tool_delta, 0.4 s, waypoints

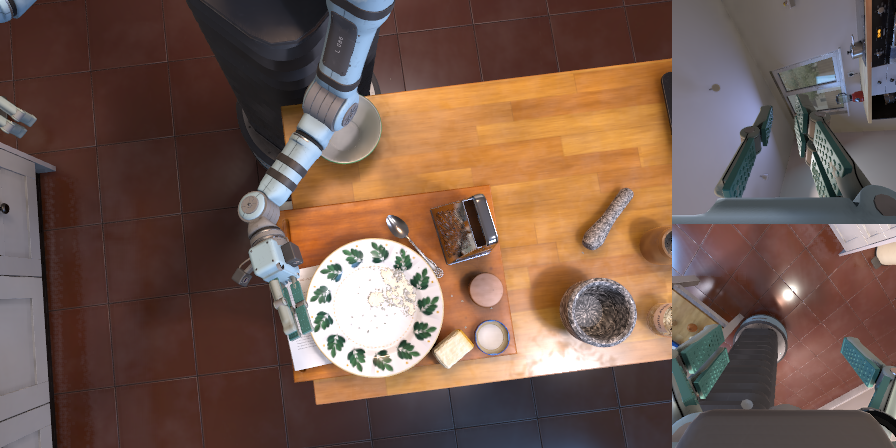R -603 957 327, 0 100 0, -79 0 61, 120. L -73 938 -57, 32 -36 -88, 42 88 -21, 25. Camera 2083, 0 99 12, 100 0 0

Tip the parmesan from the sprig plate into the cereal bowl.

R500500500 L485532410461466494500
